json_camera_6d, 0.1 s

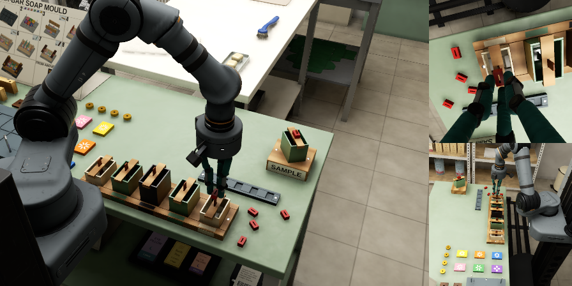R 6 111 1038, -2 77 64, -99 6 -10, 17. Base. Camera 847, 3 -77 -63
{"arm": {"position": [0.006, 0.111, 1.038], "rotation": [0.115, 0.636, -0.763, -0.993, 0.056, -0.103], "gripper": 0.017}, "base": [0.000, 0.000, 0.000]}

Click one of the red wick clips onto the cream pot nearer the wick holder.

{"arm": {"position": [0.007, 0.115, 1.042], "rotation": [0.120, 0.636, -0.762, -0.993, 0.061, -0.105], "gripper": 0.000}, "base": [0.000, 0.000, 0.000]}
